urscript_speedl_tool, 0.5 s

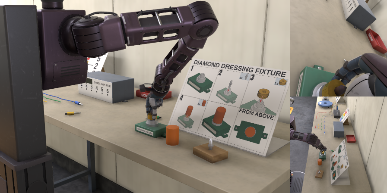R 29 403 1269, -1 100 0, -26 0 97, 29, tips 13 19 104, 20 60 105, 5 61 105, -8 36 47, -18 35 43. Base. Camera 1322, 0 25 97, 100 0 0

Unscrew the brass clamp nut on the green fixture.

speedl(in_tool([0.000, 0.000, 0.000, 0.00, 0.00, 0.00]), a=5)
rq_move(126)
set_thumb([0.003, -0.045, 0.007])
set_index([0.003, 0.034, 0.004])
set_middle([0.001, 0.032, 0.005])
set_ring([0.000, -0.001, 0.003])
set_little([0.000, 0.000, 0.000])
set_base([0.000, 0.000, 0.000])
